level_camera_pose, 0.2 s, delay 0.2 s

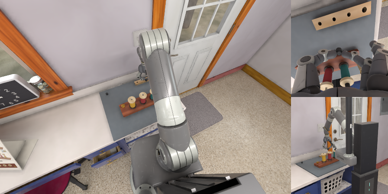R 7 745 700, 6 100 2, 99 -6 13, 13, tips 0 -20 158, 30 98 174, 0 16 161, -30 103 173. Base. Head -15 56. Camera 1662, 0 83 57, 100 0 0
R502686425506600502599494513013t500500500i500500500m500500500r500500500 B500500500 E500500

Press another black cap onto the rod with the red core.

R499670407506600500599494488000t500508496i500496501m500487493r500493503 E501500
